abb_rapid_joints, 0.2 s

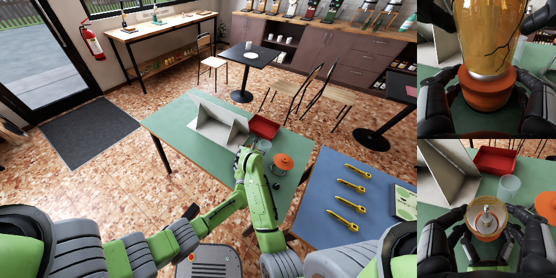R joints -11 -34 62 80 134 79 -82, 568 -200 132, 69 -24 -68, -32 -95 0, 58, tips 18 -37 146, 18 37 146, -18 38 146, -18 -38 146. L joints -52 8 18 45 74 38 5, 570 -201 31, 93 -30 -21, -31 -95 0, 83, tips 18 51 147, 18 -49 147, -18 -49 147, -18 51 147. Torso joints 748. Base. Camera 109 2 771, 65 3 -76, 4 -100 0
T_ROB_R: MoveAbsJ [-10.6,-33.9,61.7,80.5,134.4,79.0,-82.2], vmax, fine, tool0;
T_ROB_R: g_MoveTo 58.4;
T_ROB_R: Set_thumb [18.5,-37.4,146.2];
T_ROB_R: Set_index [18.4,37.0,146.3];
T_ROB_R: Set_middle [-18.4,38.2,146.3];
T_ROB_R: Set_ring [-18.4,-38.1,146.4];
T_ROB_L: MoveAbsJ [-51.5,8.4,18.4,45.0,74.5,38.2,5.0], vmax, fine, tool0;
T_ROB_L: g_MoveTo 83.3;
T_ROB_L: Set_thumb [18.4,50.7,146.8];
T_ROB_L: Set_index [18.4,-48.5,146.8];
T_ROB_L: Set_middle [-18.4,-49.4,146.9];
T_ROB_L: Set_ring [-18.4,51.2,146.7];
Set_torso [747.8];
Set_base [0.0,0.0,0.0];

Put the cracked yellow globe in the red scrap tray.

T_ROB_R: MoveAbsJ [-10.7,-34.5,66.7,82.0,132.7,85.8,-87.0], vmax, fine, tool0;
T_ROB_R: g_MoveTo 43.7;
T_ROB_R: Set_thumb [18.3,-24.2,143.5];
T_ROB_R: Set_index [18.4,15.4,141.6];
T_ROB_R: Set_middle [-18.4,17.7,142.1];
T_ROB_R: Set_ring [-18.4,-17.8,142.4];
T_ROB_L: MoveAbsJ [-51.5,8.6,18.1,45.0,74.0,38.2,5.4], vmax, fine, tool0;
T_ROB_L: g_MoveTo 68.0;
T_ROB_L: Set_thumb [18.5,27.8,144.8];
T_ROB_L: Set_index [17.4,-7.5,138.8];
T_ROB_L: Set_middle [-19.4,-7.4,138.9];
T_ROB_L: Set_ring [-19.4,6.3,139.7];
Set_base [-0.1,0.2,0.0];
